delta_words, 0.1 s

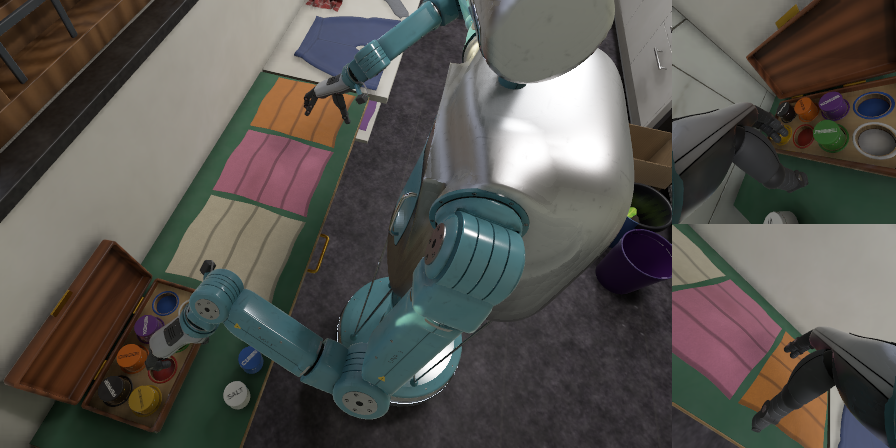R 8 793 860, 0 100 0, -96 0 29, 96, tips 15 -12 123, 21 106 124, 4 106 125. L -267 808 207, -1 100 0, 88 1 47, 62, tips 15 -8 124, 21 -85 125, 4 -85 125. Base. Camera 1696, 3 85 53, 100 -4 0

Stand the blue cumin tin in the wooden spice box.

R right 0 L right 44 down 1 tipaway 0 open 1t499500500i500499500m500500500 B500500500
